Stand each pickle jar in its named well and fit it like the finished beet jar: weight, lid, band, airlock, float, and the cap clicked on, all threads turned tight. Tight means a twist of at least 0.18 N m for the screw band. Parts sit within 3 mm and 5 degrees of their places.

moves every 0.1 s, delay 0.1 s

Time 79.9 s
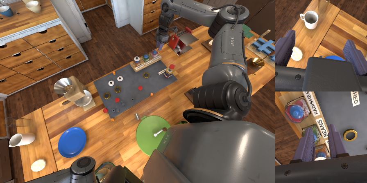C569 R545643402500600500535500406028e591561348 L342603215442571541558500581094e439625205 E446569

E509500
E530500
E552500
E559500
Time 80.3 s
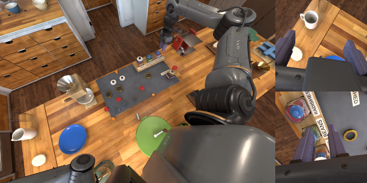C569 R551643400500600500531500405028e595561344 L341603222444571544562500579094e438625207 E450569

E546500
hold
hold
hold
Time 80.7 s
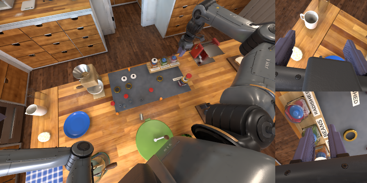C569 R580645385500600500511500401028e612563321 L339605252454571554576500565094e430627219 E460569

hold
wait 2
R494499498500500500504
R486498497
R474502494
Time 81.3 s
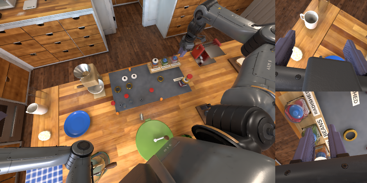C569 R581645383500600500510500400028e613563320 L339605254455571555577500564094e430627219 E461569

R463508491
R457512489
R454513489
R454514489
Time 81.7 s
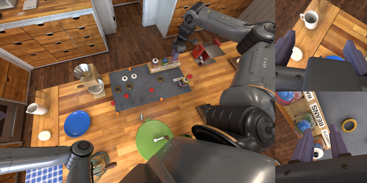C569 R566648380500600500510500401032e608563323 L339605254455571555577500564094e430627219 E461569

R454515489e474498513
R454515489e472499513
R454514490e472499512
R454515490
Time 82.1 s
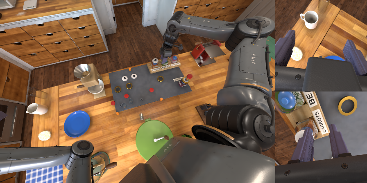C569 R545654375500600500510500401032e597562329 L339605254455571555577500564094e430627219 E461569

R454515489
R454515489
R455515490
R455515490
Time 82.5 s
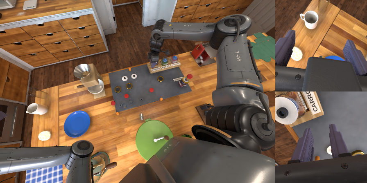C569 R525661370500600500510499401032e582564334 L339605254455571555577500564094e430627219 E461569

R455516489
R455518489
R456519489e459511500
R459520490e459510498
